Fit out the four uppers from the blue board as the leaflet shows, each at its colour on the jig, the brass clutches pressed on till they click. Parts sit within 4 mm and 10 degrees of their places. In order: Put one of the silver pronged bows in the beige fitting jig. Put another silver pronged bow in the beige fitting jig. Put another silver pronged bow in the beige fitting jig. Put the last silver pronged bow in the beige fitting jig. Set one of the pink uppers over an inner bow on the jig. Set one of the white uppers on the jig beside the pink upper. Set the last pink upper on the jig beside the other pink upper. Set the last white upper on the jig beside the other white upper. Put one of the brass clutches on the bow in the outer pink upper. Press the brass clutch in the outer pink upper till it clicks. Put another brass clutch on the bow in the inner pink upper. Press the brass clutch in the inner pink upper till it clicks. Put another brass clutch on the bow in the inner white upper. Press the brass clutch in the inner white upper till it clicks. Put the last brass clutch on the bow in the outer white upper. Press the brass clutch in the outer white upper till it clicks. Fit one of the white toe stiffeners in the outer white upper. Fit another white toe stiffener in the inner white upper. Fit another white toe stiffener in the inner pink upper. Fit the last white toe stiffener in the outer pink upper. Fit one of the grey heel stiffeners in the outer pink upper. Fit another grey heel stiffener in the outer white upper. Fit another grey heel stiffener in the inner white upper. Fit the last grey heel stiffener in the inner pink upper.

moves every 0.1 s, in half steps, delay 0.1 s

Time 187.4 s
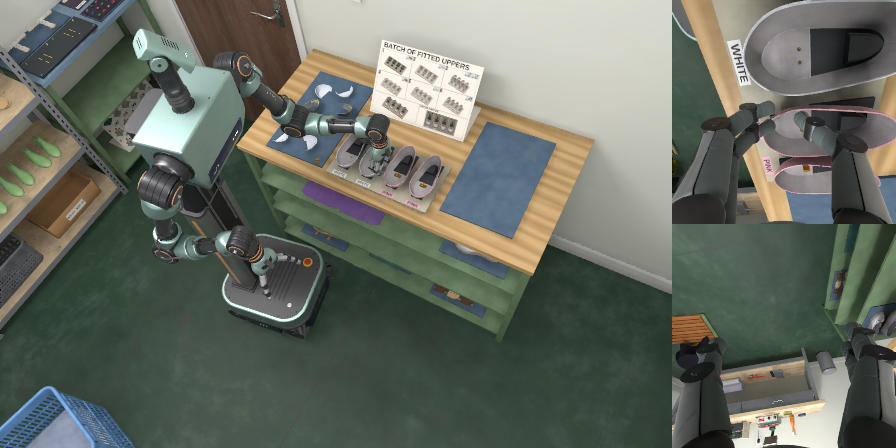C560 R400892422534593486559490580126t500425646i512574647m488574647e309869448 L485912540500600500570500572020t500520646i512482646m488483646e410865566

L384500550499546502500
L387498549499546502500
L386500551499546502500
L387500549500546500500
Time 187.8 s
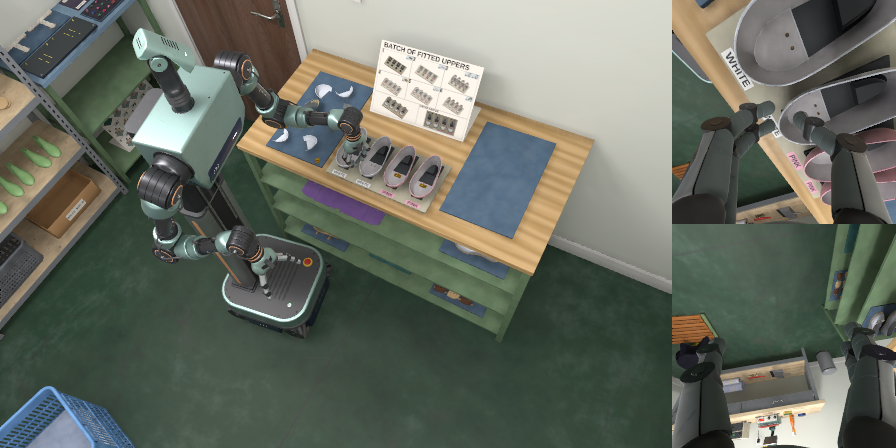C560 R400892423534593486559490580126t500425646i512574647m488574647e309869448 L461911550500600500589500545019t500519646i512482646m488483646e391869583

L390500548500546500500
L392500547499544502500
L403502543501538503500
L414506537500534500500
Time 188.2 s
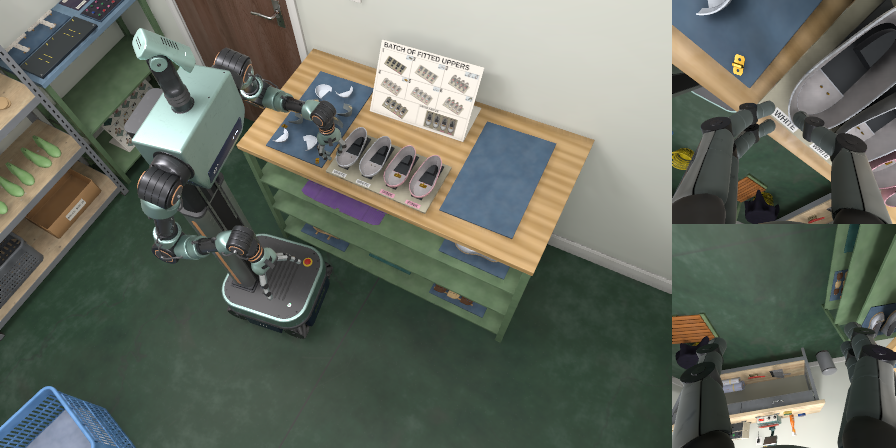C560 R400892423534593486559490580126t500425646i512574647m488574647e309869448 L438911560500600500599500514019t500519646i512482646m488483646e373861606

L433510529500528500500
L447512522499522502500
L468514512499512502500
L484514506
